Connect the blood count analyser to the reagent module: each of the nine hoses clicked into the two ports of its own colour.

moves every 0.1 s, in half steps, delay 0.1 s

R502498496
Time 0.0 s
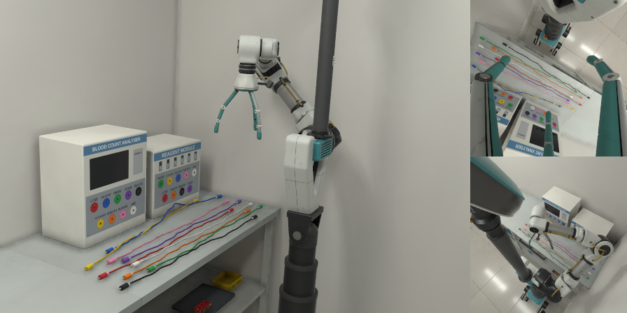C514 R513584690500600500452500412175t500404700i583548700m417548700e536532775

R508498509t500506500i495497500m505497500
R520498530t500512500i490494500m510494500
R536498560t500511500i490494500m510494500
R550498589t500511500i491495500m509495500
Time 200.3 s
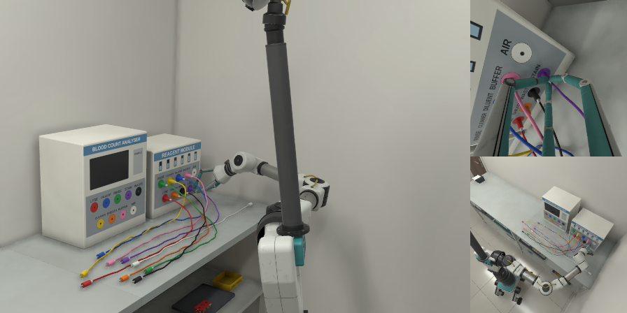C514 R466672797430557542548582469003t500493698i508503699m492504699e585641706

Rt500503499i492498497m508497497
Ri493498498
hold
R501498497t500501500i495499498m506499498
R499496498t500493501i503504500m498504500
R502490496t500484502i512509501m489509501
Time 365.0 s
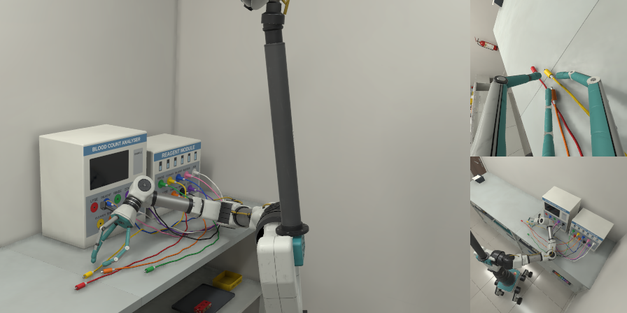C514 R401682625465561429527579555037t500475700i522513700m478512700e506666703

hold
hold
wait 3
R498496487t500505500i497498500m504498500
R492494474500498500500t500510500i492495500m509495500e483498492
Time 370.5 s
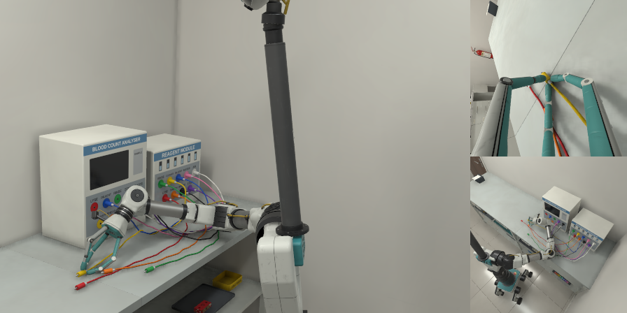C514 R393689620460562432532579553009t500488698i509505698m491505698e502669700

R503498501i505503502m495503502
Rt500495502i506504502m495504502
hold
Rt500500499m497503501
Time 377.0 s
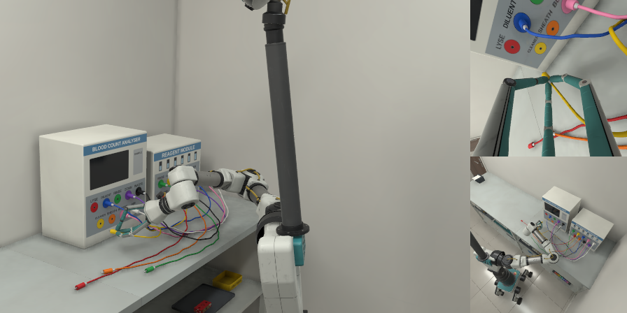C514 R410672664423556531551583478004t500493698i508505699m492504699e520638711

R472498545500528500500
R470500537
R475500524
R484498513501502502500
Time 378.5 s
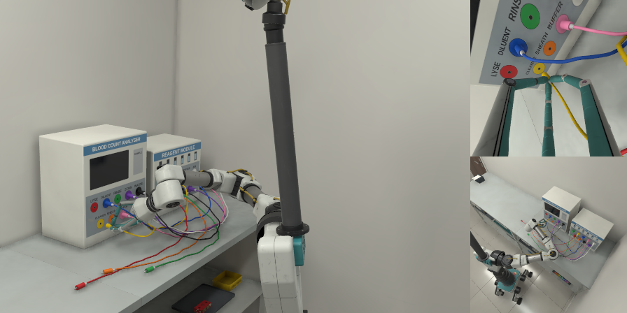C514 R402672673428557540549582472004t500493698i508505699m492504699e514638710

R481496511
R487498506
R491496504
R492496503
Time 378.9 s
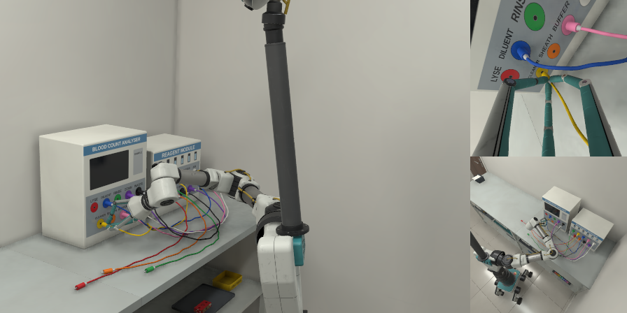C514 R398672676429557540550582472004t500493698i508505699m492504699e513639709

R489494505
R485494510
R478492514
R475492517
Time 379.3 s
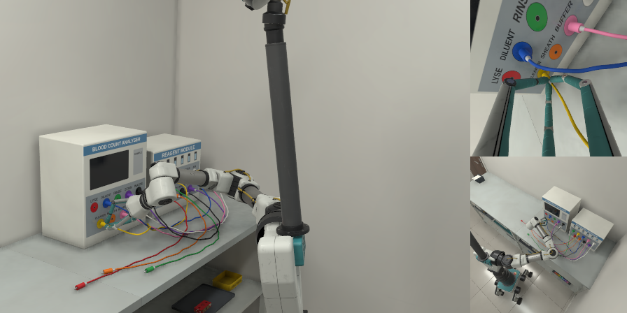C514 R397671676429558540550582472004t500495697i508507699m491506699e512639709

R473492518
R475494519
R478498517i487488494
R484496513t500504499
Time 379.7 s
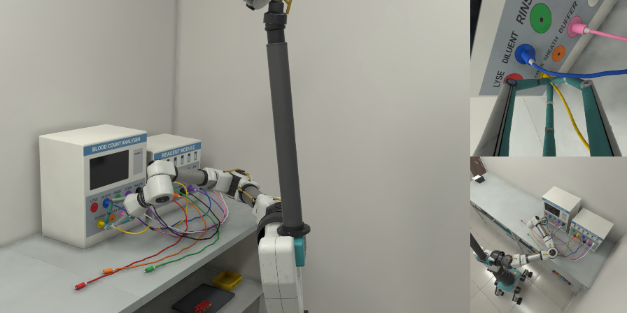C514 R395671677429558540551581471005t500498696i508510699m492509699e512639709

R492500506
R502504499e507496503
R507504493
R511504491
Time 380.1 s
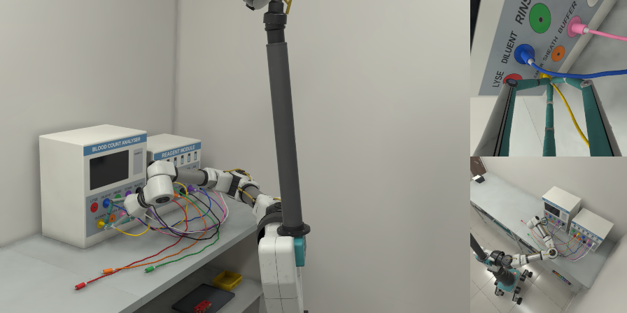C514 R396671677429558540550582472004t500497697i508507699m492507699e512638709

R509502492
hold
Rt500504499i490495496m511494496
Rt500502499i492497497m508497497
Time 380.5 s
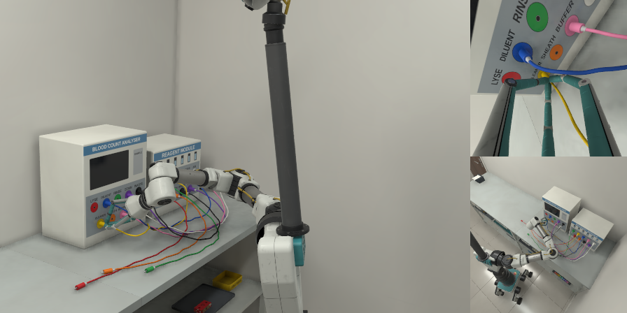C514 R397672677428557540550582472000t500496697i507502698m493502699e512638709

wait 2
R501498497t500501500i494499498m506499498
R501496497t500492502i502503500m498503500
R507488493t500483502i511509501m489508501
R518480488500496500500t500481502i514510501m486510501
R530470477500488500500i512507501m488508501
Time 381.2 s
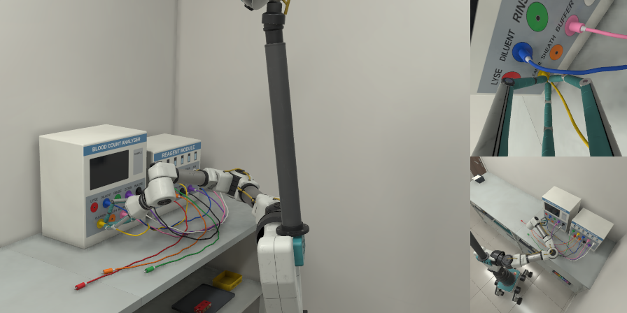C514 R397671676429557540550582472021t500482699i514508699m486508699e512638709

R539466472500476500500t500496500i505503500m495503500
R548470463501466497500
R551476454501456497500
R554484444501452497500
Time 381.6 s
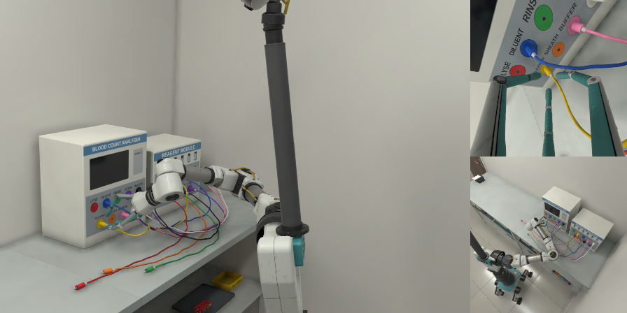C514 R403667671424558531554582479037t500475699i522513699m478513700e521637712

R551492439499450498500
R549502436499448498500
R546506436499448498500
R543510435501448497500
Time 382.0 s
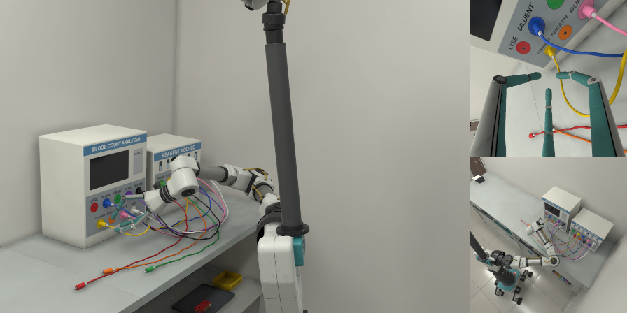C514 R410666660420559509559581494037t500475699i522513699m478513700e534638714

R540512434501448497500
R536518432501448497500
R535522433499448498500
R532524433499448498500
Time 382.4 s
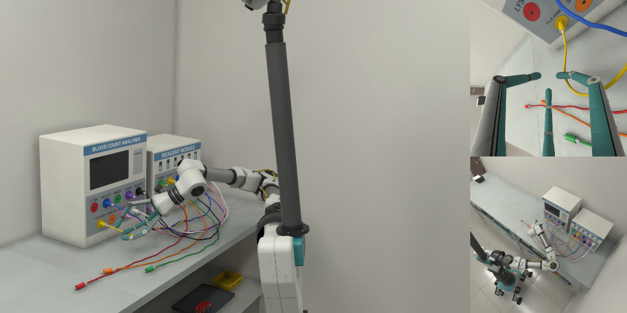C514 R417669649421560486559580512037t500475699i522513699m478513700e542639715

R529528435499448498500
R520536436501448497500
R512542439501450497500
R502546446499460498500
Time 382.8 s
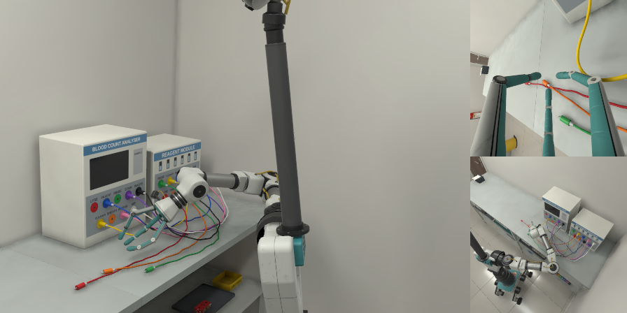C514 R421674637429561464554579528038t500475699i522513699m478513700e543641715

R495546457499474498500
R493536471500486500500
R494522480
R498510489
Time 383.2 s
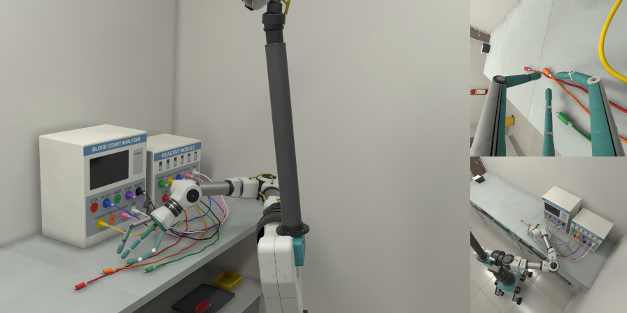C514 R421682630436562454550579536038t500475699i522513699m478513700e539643715

hold
R501500497
hold
hold
hold
